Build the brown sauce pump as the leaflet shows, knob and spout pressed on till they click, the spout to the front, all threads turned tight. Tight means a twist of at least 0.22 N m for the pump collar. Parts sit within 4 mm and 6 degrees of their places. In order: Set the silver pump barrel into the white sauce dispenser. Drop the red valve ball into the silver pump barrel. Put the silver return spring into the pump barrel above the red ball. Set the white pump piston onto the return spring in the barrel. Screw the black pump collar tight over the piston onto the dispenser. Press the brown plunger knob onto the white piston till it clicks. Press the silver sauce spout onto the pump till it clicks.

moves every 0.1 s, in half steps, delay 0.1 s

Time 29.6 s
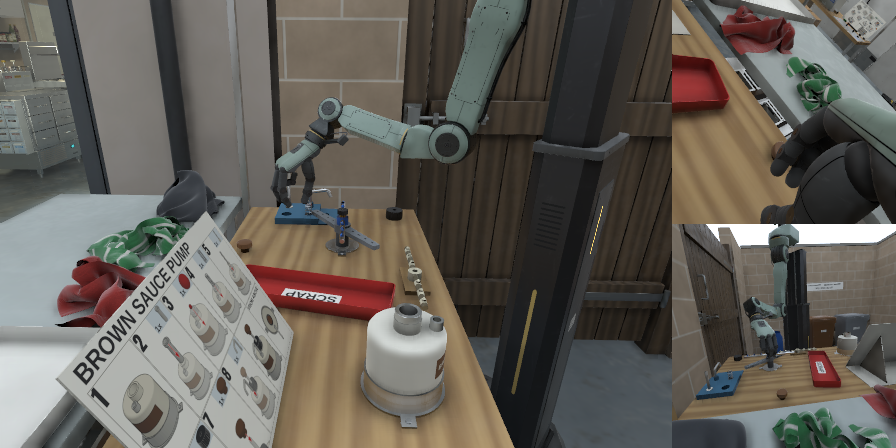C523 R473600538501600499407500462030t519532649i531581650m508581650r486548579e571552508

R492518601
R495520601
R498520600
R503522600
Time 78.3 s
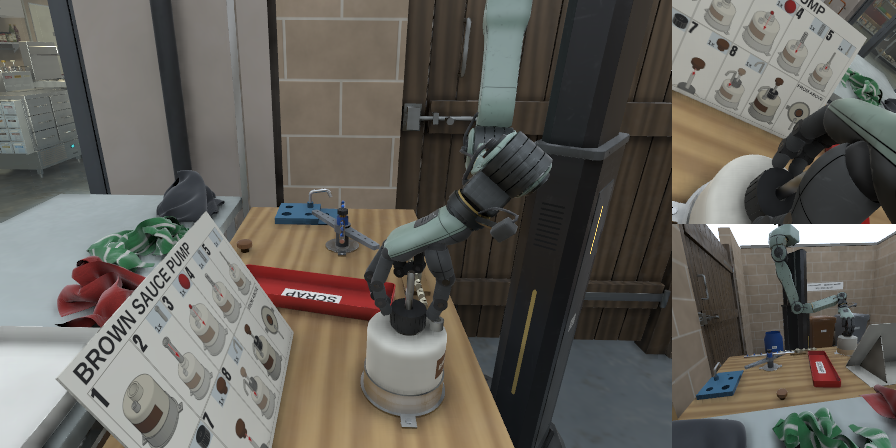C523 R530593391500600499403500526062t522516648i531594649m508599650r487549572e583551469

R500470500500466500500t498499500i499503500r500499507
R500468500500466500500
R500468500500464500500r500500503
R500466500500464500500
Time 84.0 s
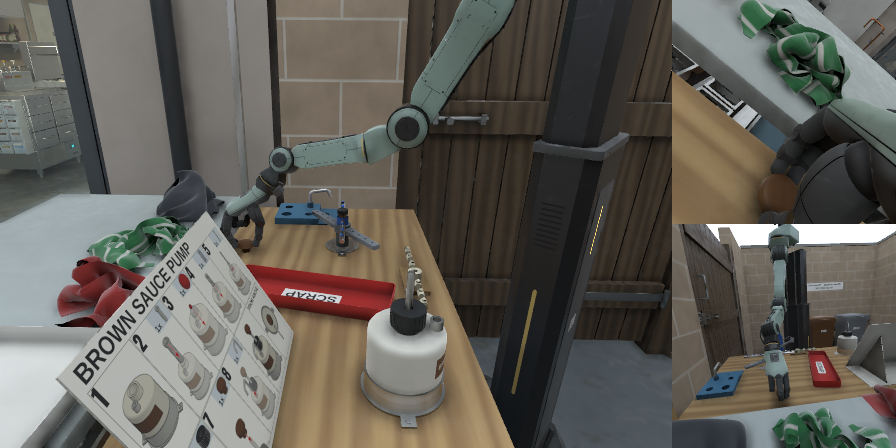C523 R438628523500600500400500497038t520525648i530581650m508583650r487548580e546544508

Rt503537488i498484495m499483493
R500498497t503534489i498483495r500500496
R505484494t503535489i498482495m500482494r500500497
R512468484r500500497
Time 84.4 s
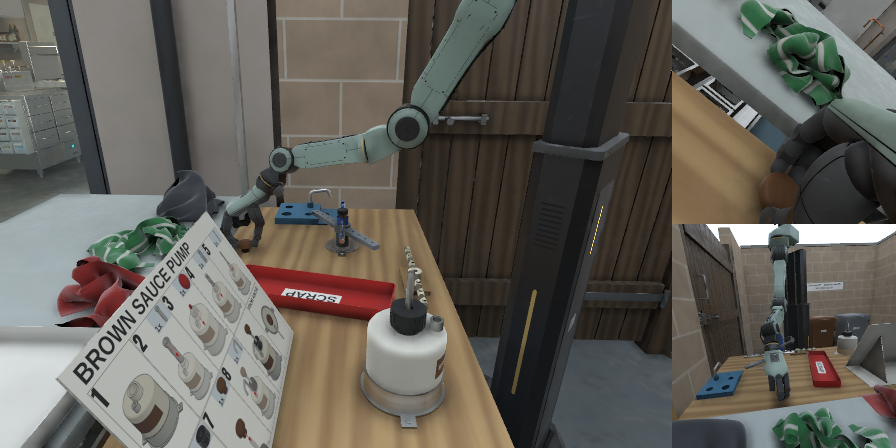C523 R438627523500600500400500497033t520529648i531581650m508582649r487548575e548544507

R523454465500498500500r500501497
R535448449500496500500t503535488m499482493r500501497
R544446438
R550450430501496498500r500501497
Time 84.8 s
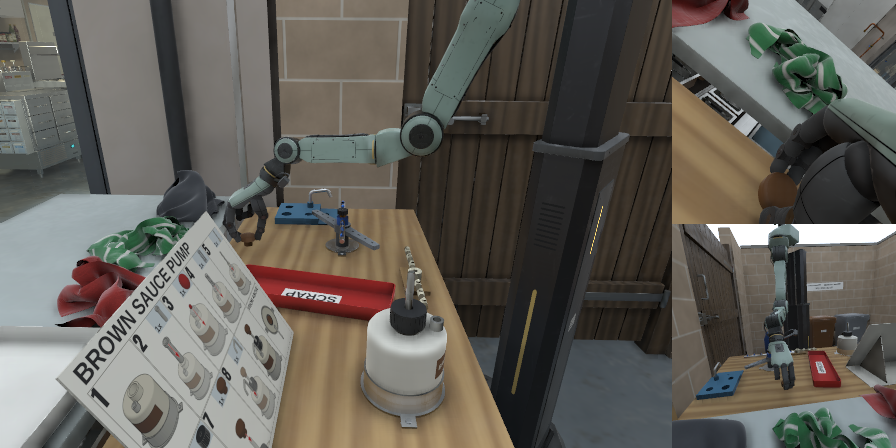C523 R444617514500600500400500496033t520529648i531581650m508582650r487549571e559549502

R552454427
R552456424498496499500
R553458422r500502498
R555460423498496499500
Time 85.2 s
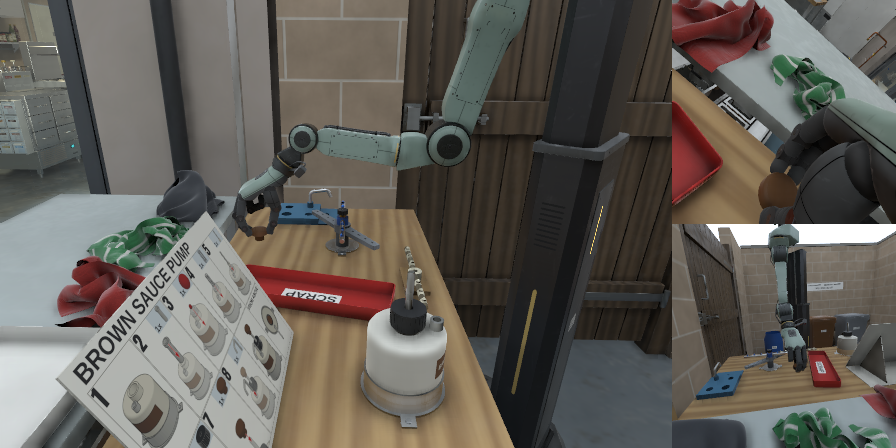C523 R455606498500600500400500493033t520530648i531581650m508582650r487550569e572553497

R555460423
R553460422498496499500
R553460422
R553462422500496497500
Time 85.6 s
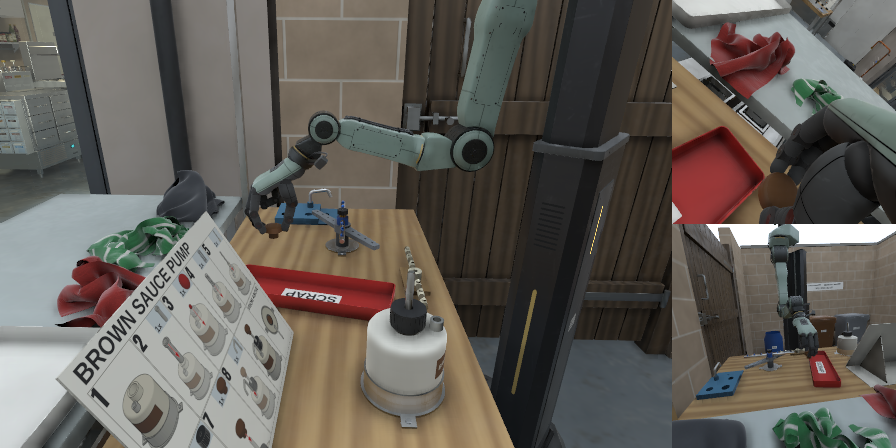C523 R467597481499600500400499491033t520530648i531581650m508582650r486552567e583554495

R554464421
R554464421498496499500
R554462421
R556464422498496499500
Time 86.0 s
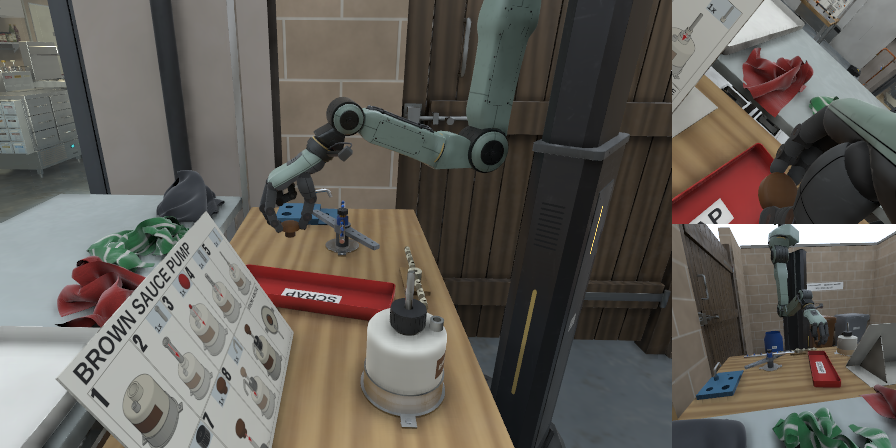C523 R479589464499600500401499489033t520530648i531581650m508582650r486552567e589555495

R554466421498496499500
R554466421498496499500
R554466421500496497500
R555466419500496497500
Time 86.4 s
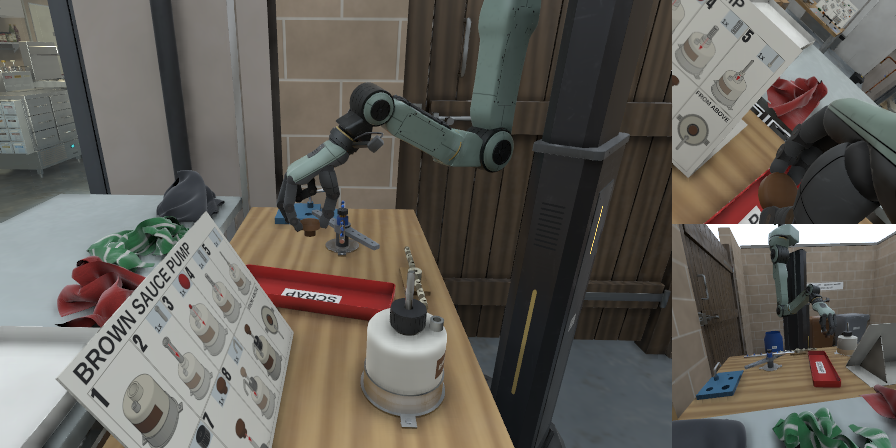C523 R491581447499600500401499487033t520530648i531581650m508582650r486552567e590555495

R555466419498496499500
R555468419498496499500
R554468418500496497500
R557470417500496497500
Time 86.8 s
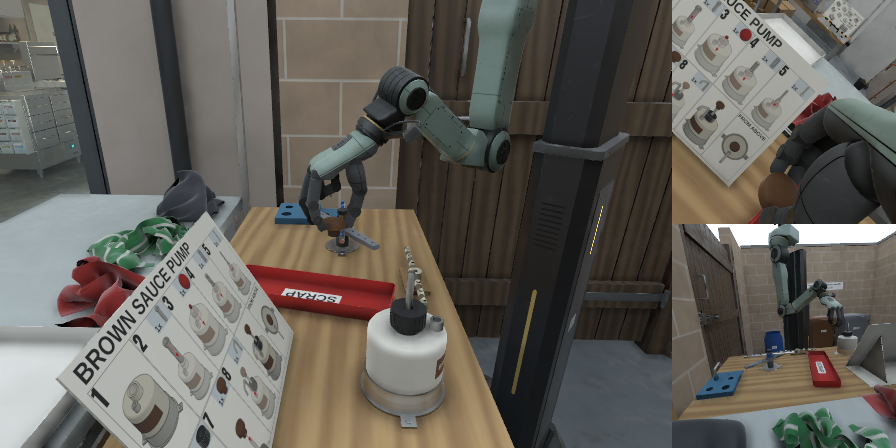C523 R504574429499600500401499485033t520530648i531581650m508582650r486552567e587554492

R555470416498496499500
R556472417498496499500
R557474417500496497500
R555476419501496498500
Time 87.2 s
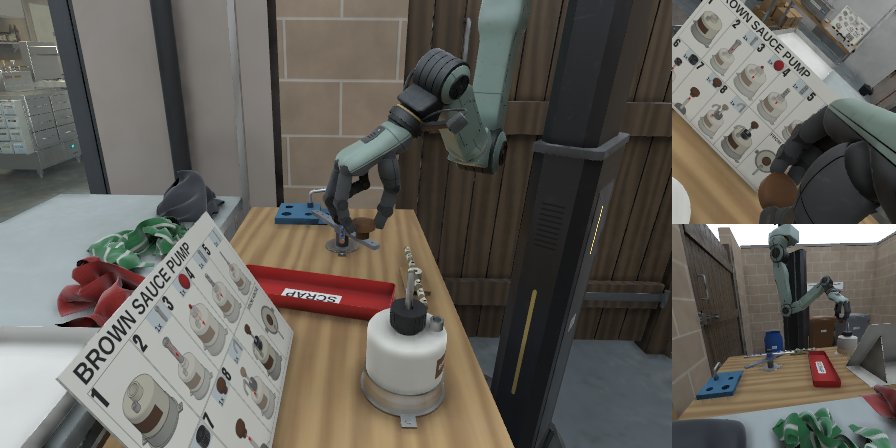C523 R516567411499600500402499482033t520530648i531581650m508582650r486552567e583553483

R553484422500496500500
R549494427498496499500
R540498443
R526500465498498499500
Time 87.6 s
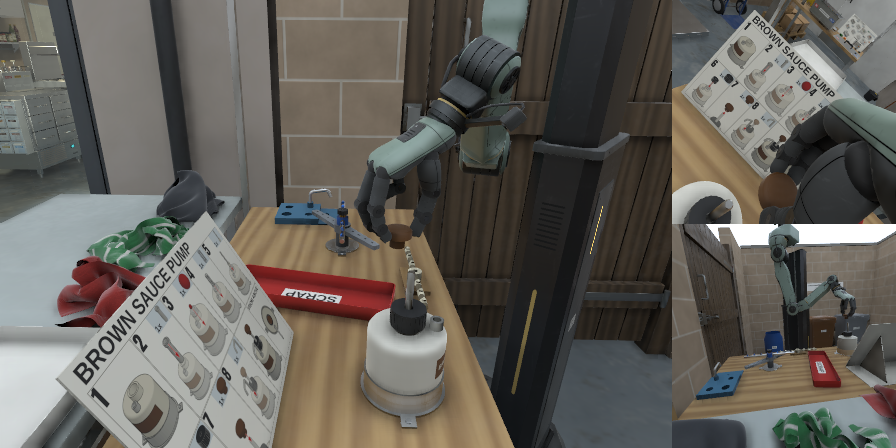C523 R527564394499600500402499480033t520530648i531581650m508582650r486552567e582552473

R513502482
hold
hold
R499514502
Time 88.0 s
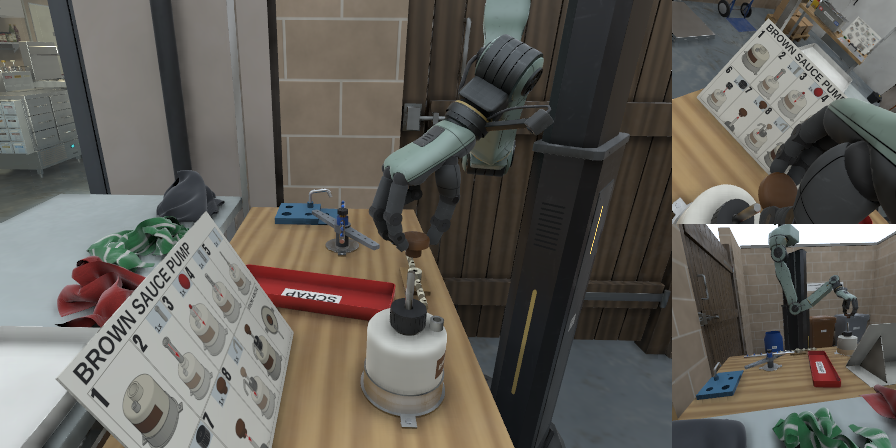C523 R530565391500600500402500479033t520530648i531581650m508582650r486552567e583551472

R499528502500500497500
R500532503
R500526503
R500522500
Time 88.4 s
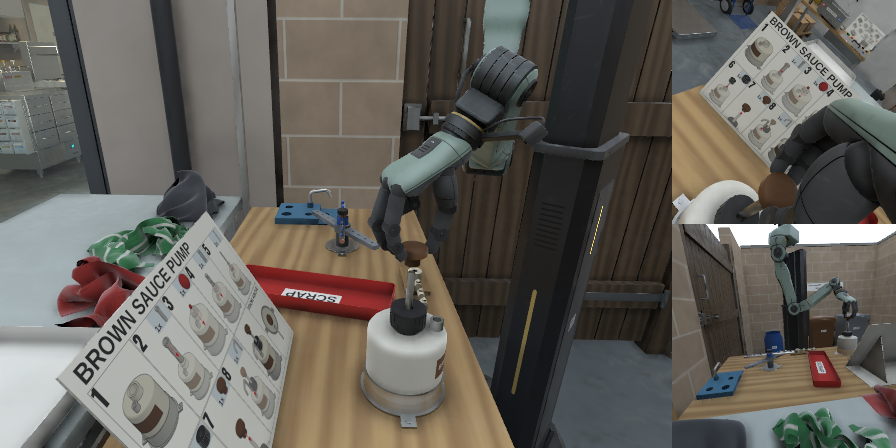C523 R530570391501600500402501479033t520530648i531581650m508582650r486552567e583552475

R500520500
R500518500
R500514500
hold
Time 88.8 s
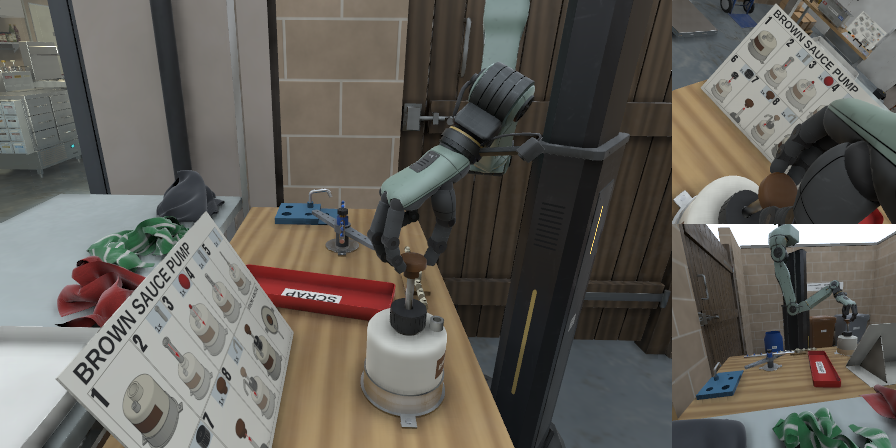C523 R530575391501600500402501479033t520530648i531581650m508582650r486552567e584552476

hold
hold
hold
R500510500
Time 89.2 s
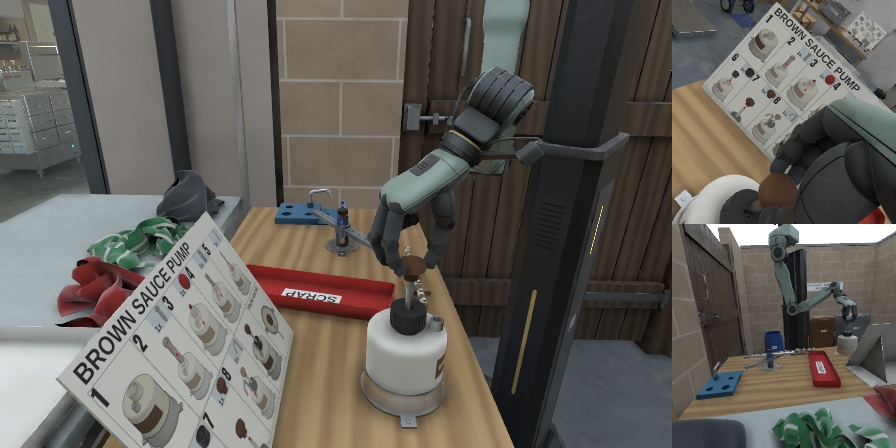C523 R530575391501600500402501479033t520530648i531581650m508582650r486552567e584552476

R500520500
R502526501
R502536501
R500542503
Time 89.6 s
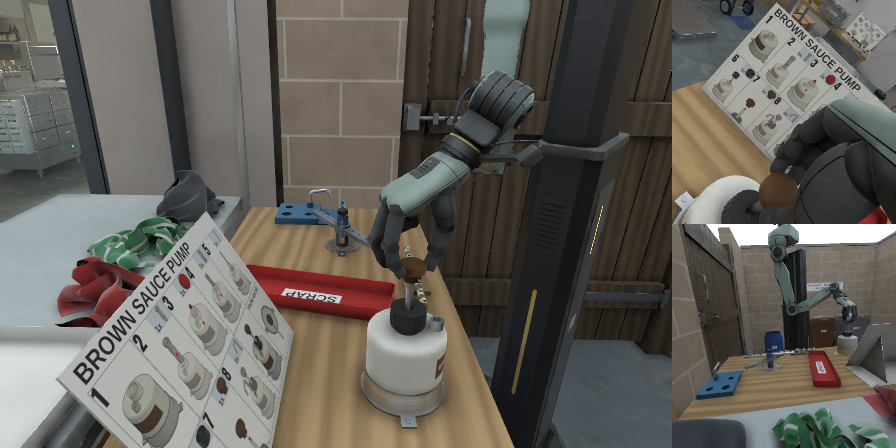C523 R530576391500600498402500479033t520529648i531581650m508582649r486552567e584552477

R500548503
R500548503
hold
hold
R500534503
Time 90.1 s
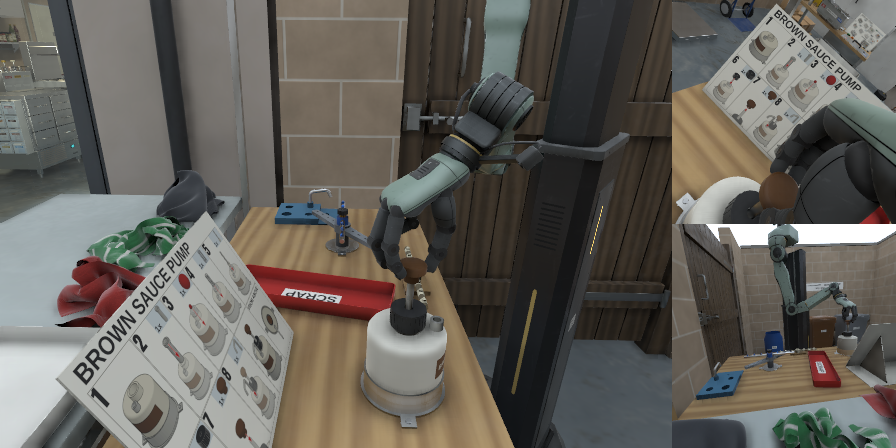C523 R530576390500600497402500479033t520529648i531580649m508581648r486552567e584552477

R501520506
R500504503
R500490503
R502478501
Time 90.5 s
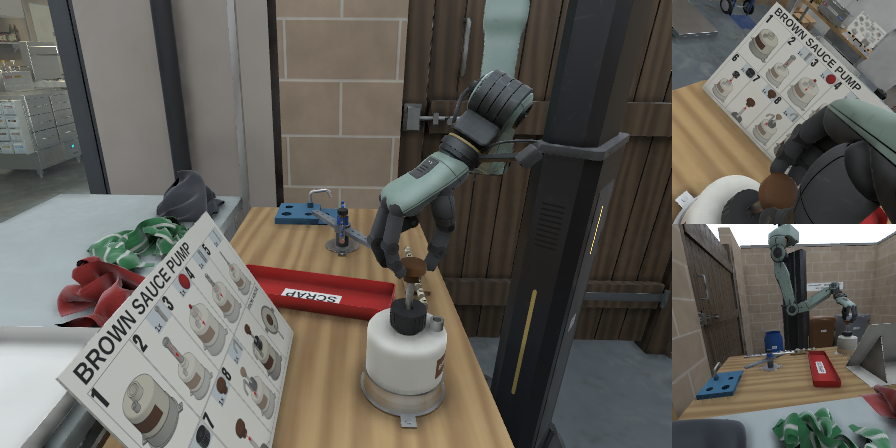C523 R530576391501600499402501479033t520529648i531580650m508582649r486552567e584553476

R502470501
R500482500
R500494500
hold
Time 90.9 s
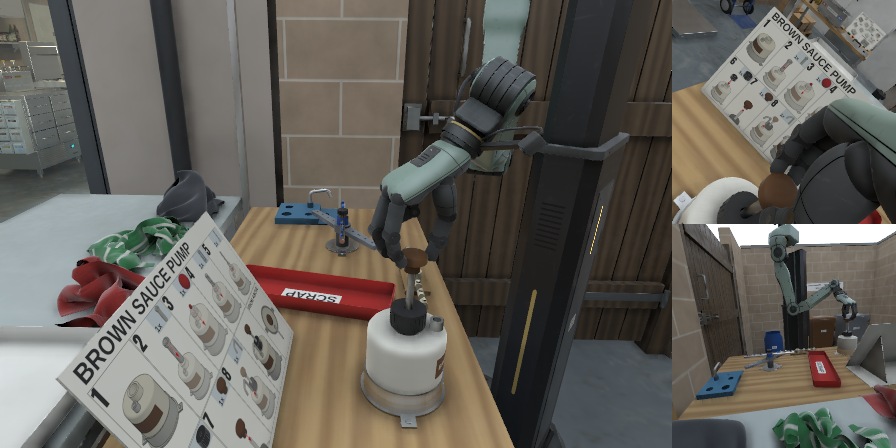C523 R530572391501600500402501479033t520529648i531581650m508582649r486552567e584552475

hold
R500506500
R500514500
R500518503
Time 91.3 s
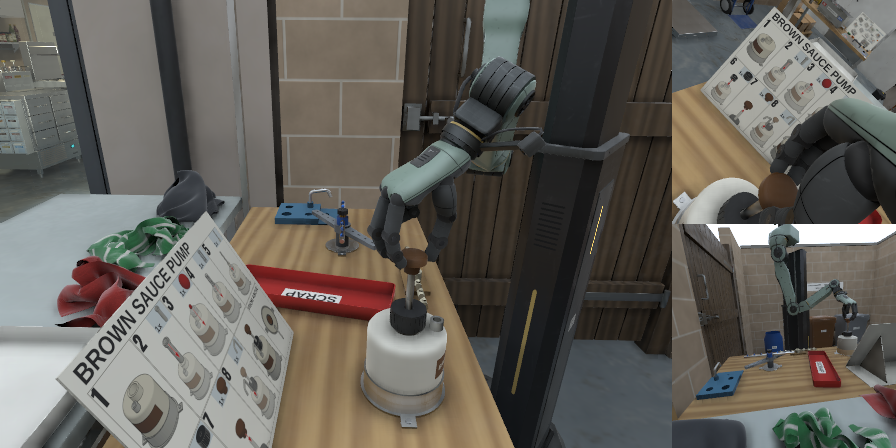C523 R530573391501600500402501479033t520529648i531581650m508582649r486552567e584552476

R500518500t502527492i498487496m499487495
R500512500t501509498i499495499m500495499
Rt500499500i500501500m501500500
Rm500501500
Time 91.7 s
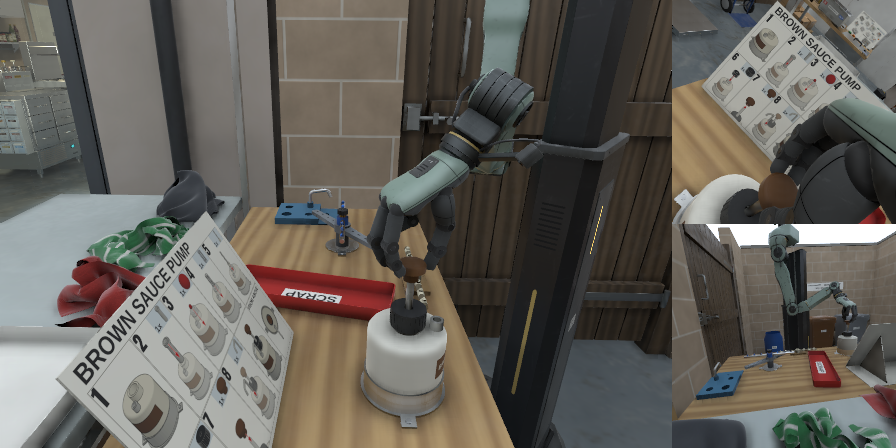C523 R530576391501600500402501479035t520528648i531581650m508582650r486552567e584552477

R500500500500502500500i500501500m500501500
Rt500500499i500501500m500501500
Rt500498500i500503500m500503500
Rt500494500i500507500m500507500r500498504
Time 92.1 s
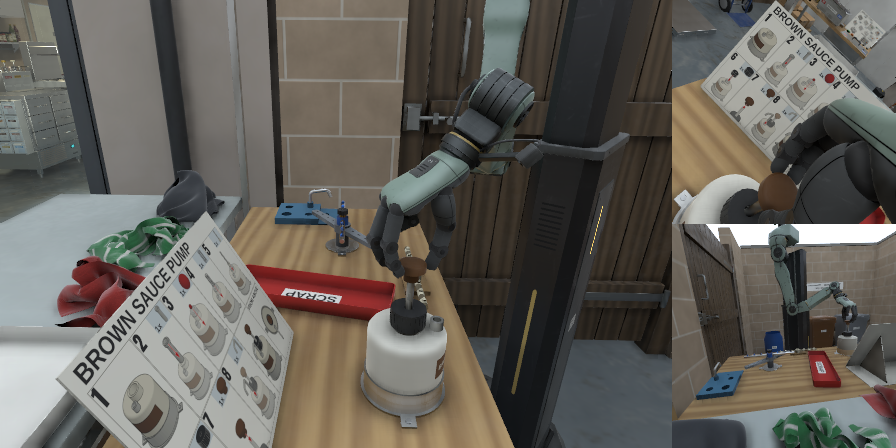C523 R530576391501600500402501480038t520526648i531583650m508584650r486552567e584552476

Rt500493500i500509500m500509500r500497507
R500500500500502500500t500495500m500505500r500497508
R500498500i500503500r500499507
R496482502r500500505
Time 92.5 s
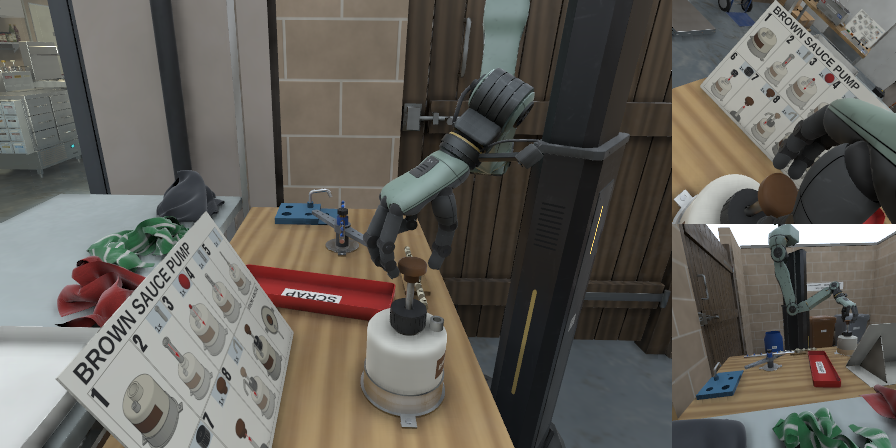C523 R530576391501600500402501481053t520520648i531592650m508592650r487549575e584552476

R487466508
R460456523498502499500t500501500r500500502
R439454539
R433464560497502500500
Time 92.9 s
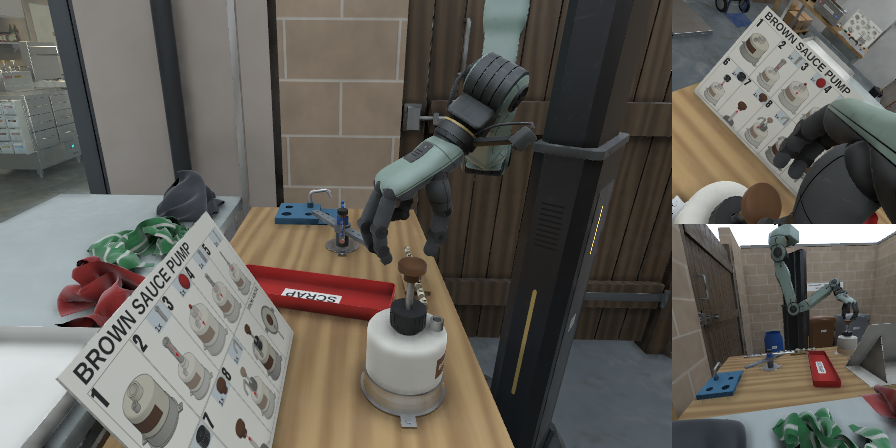C523 R524568394501600499402501482053t520520648i531592650m508592650r487549579e581552475

R437476575t500501500i500498500m500498500
R444488588499502502500i500499500m500499500
R451494593t500508499i499496499m500496499r500500499
R455498594500502500500t500501500i500499500m500499500r500500501
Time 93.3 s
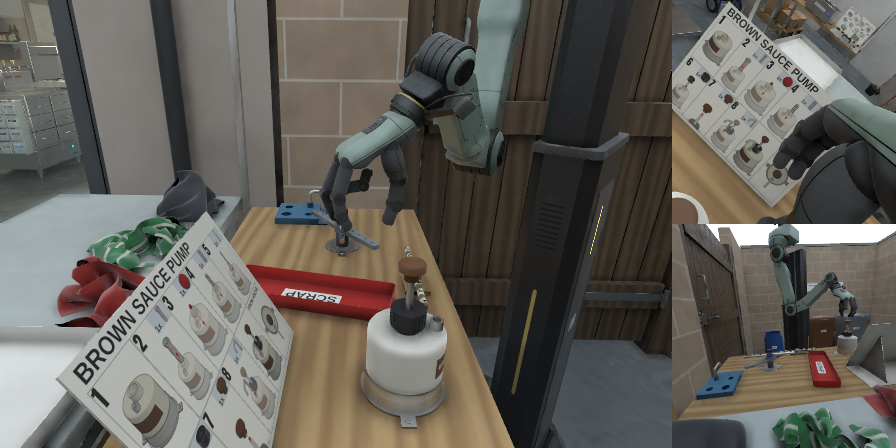C523 R510563412501600497402501482051t520521648i531591650m508591650r487549579e581553483

R457502595t500500501
R458506596499502502500t500508499i500495500m500495499r500500498
R462508599499504502500t499500500i500499500m500499500r500499500
R465510601499504502500t500504500i500498500m500498500r500500499
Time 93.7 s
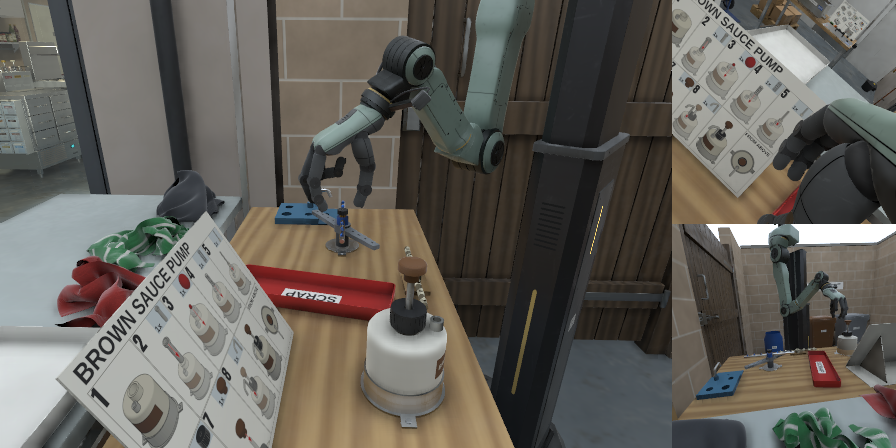C523 R501564433501600495401501484041t520527648i531587650m508587649r487549579e585554492

R468512601t500496501i500502500m500502501r500500501
R469514599500502500500
R469514599500502500500
R470514600500502500500
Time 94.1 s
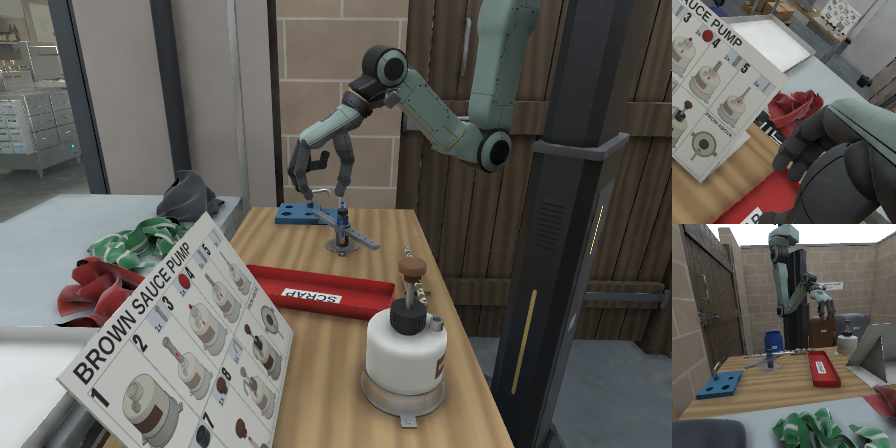C523 R494567456502600494401501485045t520524649i531589650m508588650r487548579e590555496

R472516601500504500500
R473518600499504502500
R473518600499502502500
R475518601500502500500
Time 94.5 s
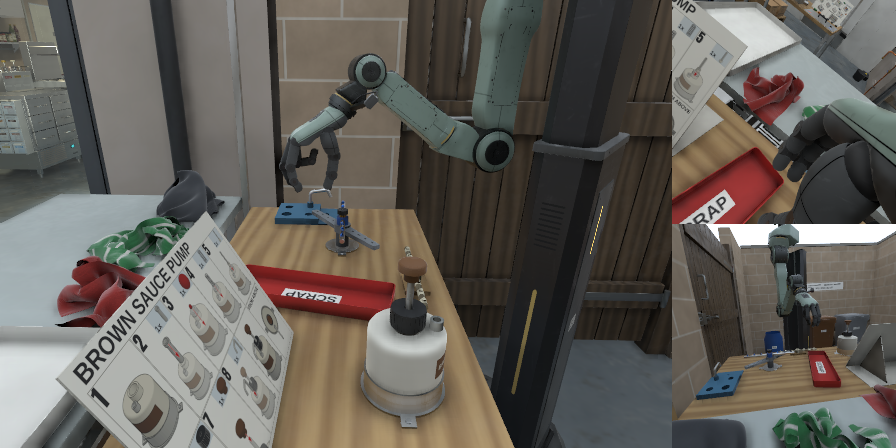C523 R487570478501600492401500487046t520524649i531589650m508588650r487548579e591555496

R475518601500502500500
R476520599500502500500
R478520600500502500500
R479520602500502500500
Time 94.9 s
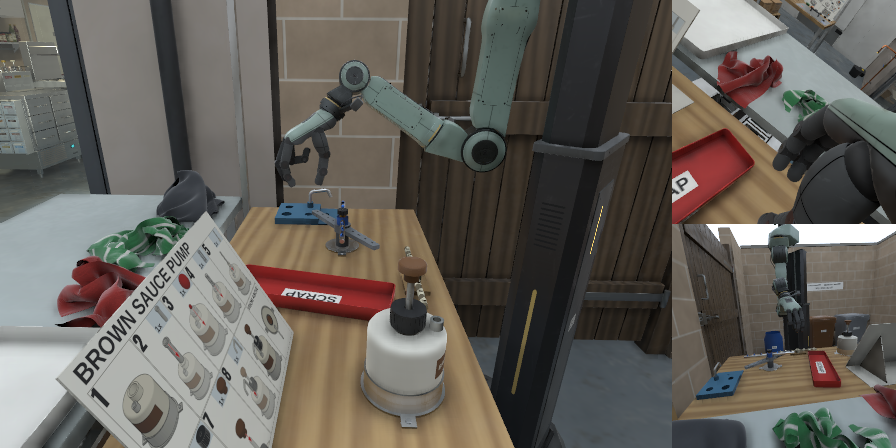C523 R482574500502600491401500488046t520524649i531589650m508588650r487548579e586554497

R479520602500504500500
R480522600
R480524600500502500500
R482524601500502500500
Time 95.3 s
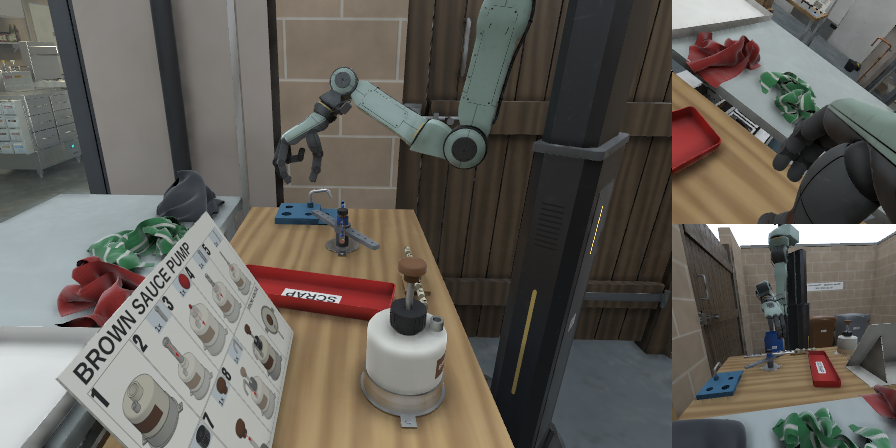C523 R478579523501599489401500489046t520524649i531589650m508588650r487548579e577553503

R485524601500502500500
R485524601500502500500
R488524600500504500500
R489524602
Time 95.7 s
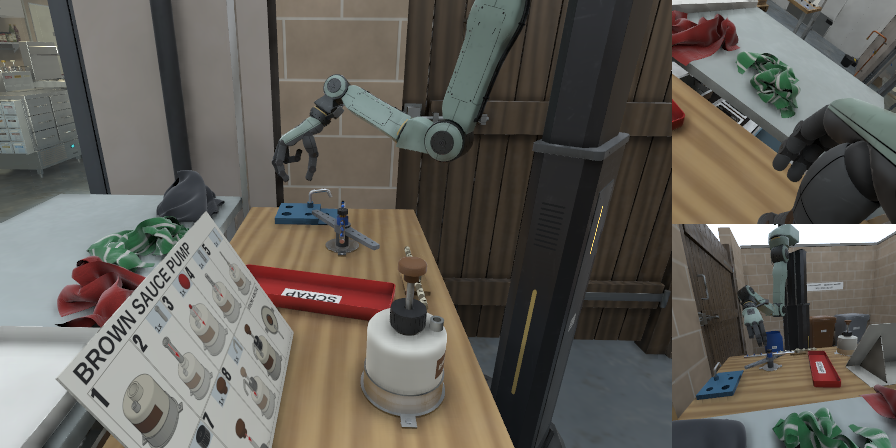C523 R474585546502599488400500491046t520524649i531589650m508588650r487548579e569551513

R489526602500502500500
R492528601500502500500
R495528601500502500500
R498528600500502500500
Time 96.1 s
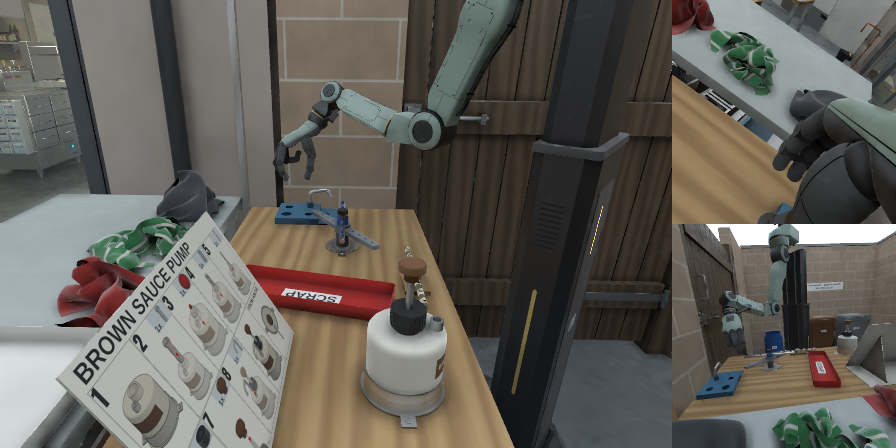C523 R472591568502599486400501492046t520524649i531589650m508588650r487548579e561545526

R502530598500502500500
R506530596500504500500
R511532596
R524534585502502501500
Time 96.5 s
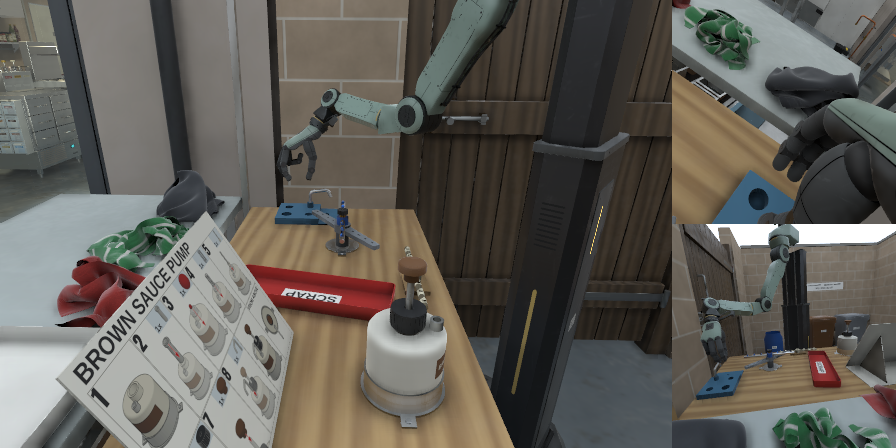C523 R473598590502599485400501494046t520524649i531589650m508588650r487548579e556537541

R537534575500502500500
R537528555500502500500
R525518536
R512510517
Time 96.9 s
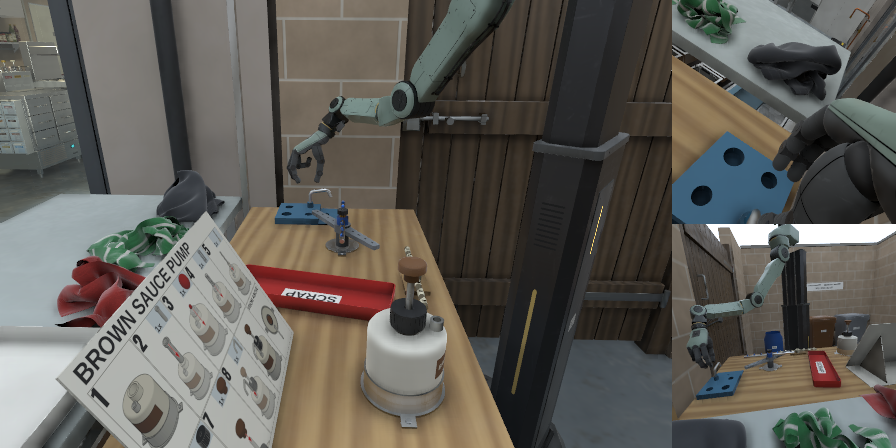C523 R480605605501599484400500495046t520524649i531589650m508588650r487548579e556531551

R504504505
hold
hold
R503514500
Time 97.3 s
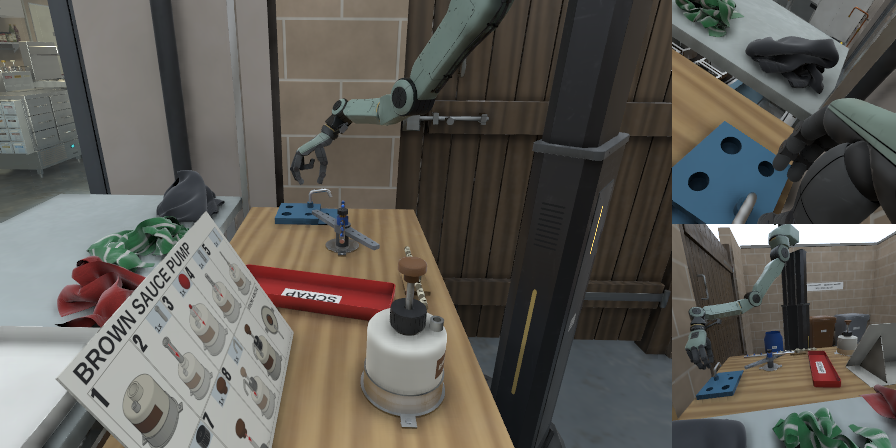C523 R481606607501599484400501495046t520524649i531589650m508588650r487548579e556531551

R506528499500500503500
R504532498
R501528498500502500500
R503516492
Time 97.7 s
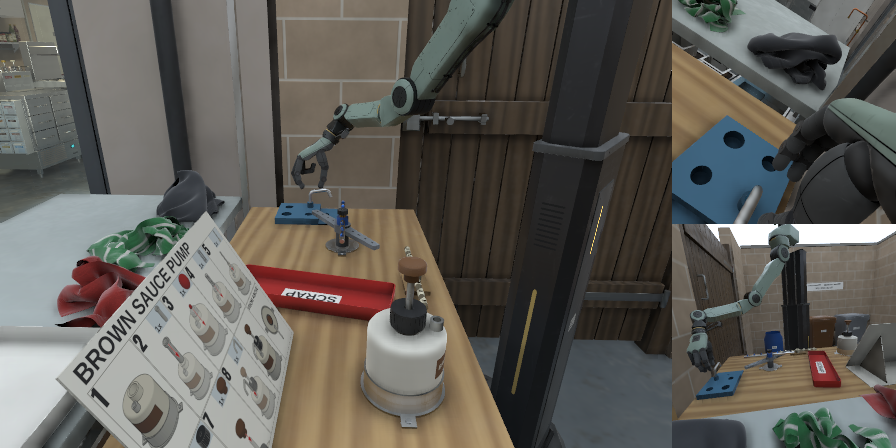C523 R482611606500599484400500495046t520524649i531589650m508588650r487548579e555530552

R506504482
R508500476
R505500476t500503500i500499500m500498500
R500500477t500506500i500496500m500495500
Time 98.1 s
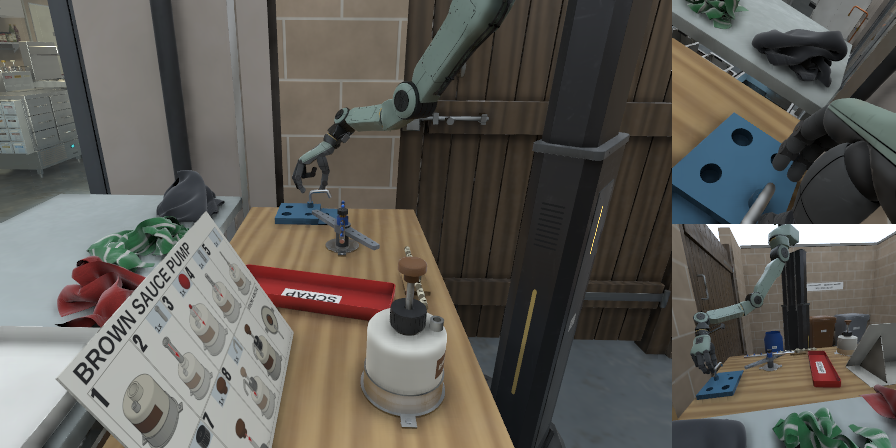C523 R483613603500599485400500496046t520524649i531589650m508588650r487548579e558534547

R498500479m500495500
R497500480t500505500i500496500m500495500
R496500485t500504500i500496500m500495500
R495500486t500504500i500496500m500495500
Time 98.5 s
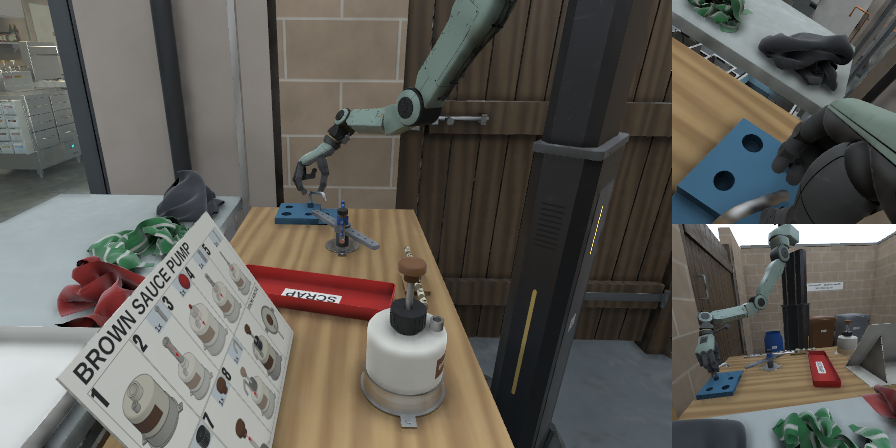C523 R483613598501599485400500496034t520530649i531584650m508582650r487548579e559537543

R497500488t500504500i500496500m500495500
R496502489t500504500i500496500m500495500
R495500494t500504500i500496500m500495500
R496500495t500504500i500496500m500495500
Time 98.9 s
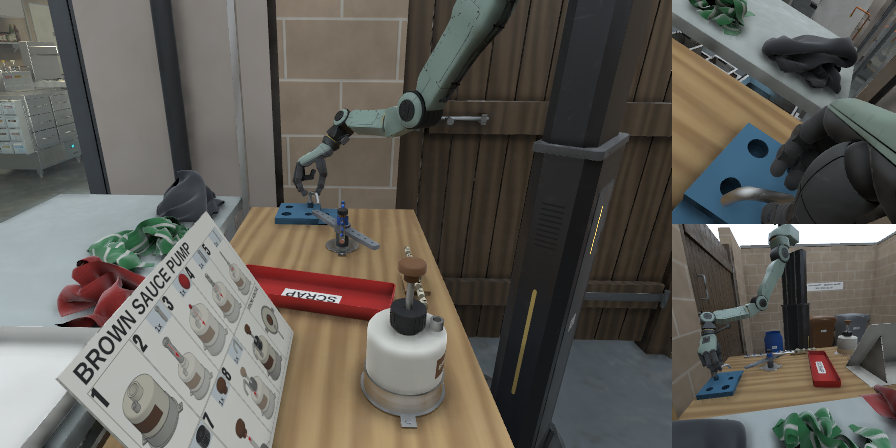C523 R482613596501599484400500496023t520535649i531579650m508576650r487548579e559538542

R498500496t500505500i500496500m500495500
R498500496t500505500i500496500m500495500
Rt499505500i500496500m500494500
Rt499505500i500496500m500494500
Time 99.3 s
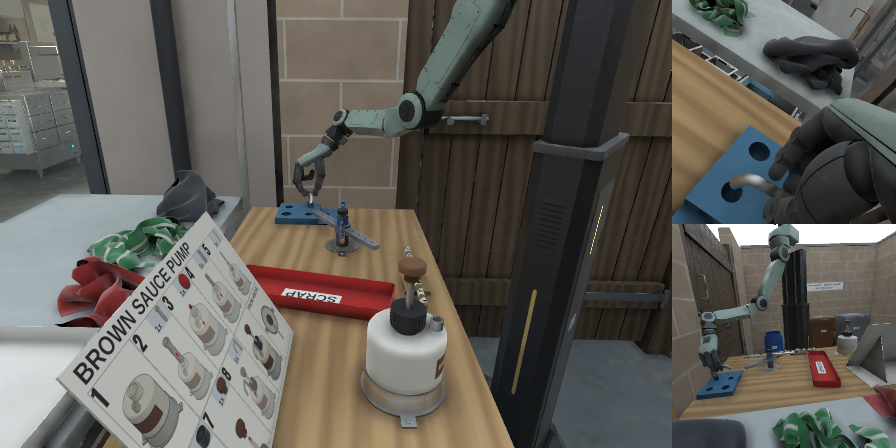C523 R481613595501599485400500496012t520540649i531574650m508570650r487548579e559538541

R500500500t500500499i500495500m500500499
Ri500495500
Rt500500499i500495500
Rt500504499i500500499m500497499
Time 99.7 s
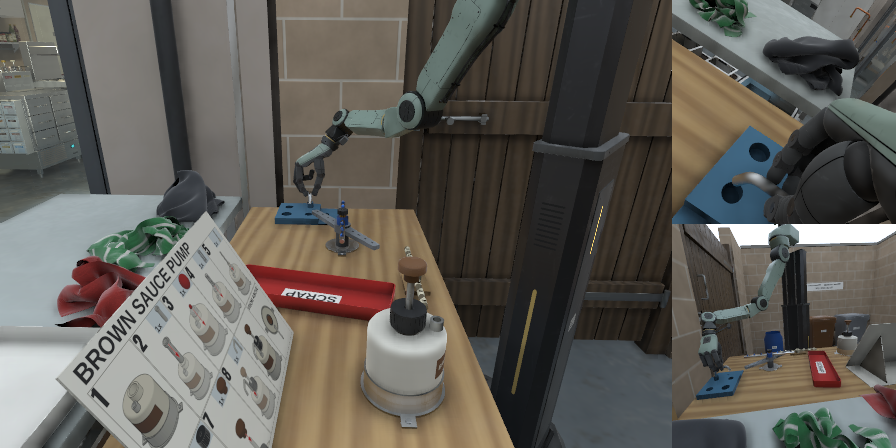C523 R481613595501599484400500496010t520540649i531569650m508570650r487548579e559538541

Rt501511498i499498499m500495499r500500498
Rt502516495i499496498m500493497r500500496
Rt501516495i499493498m499492497
R500498500r500500496
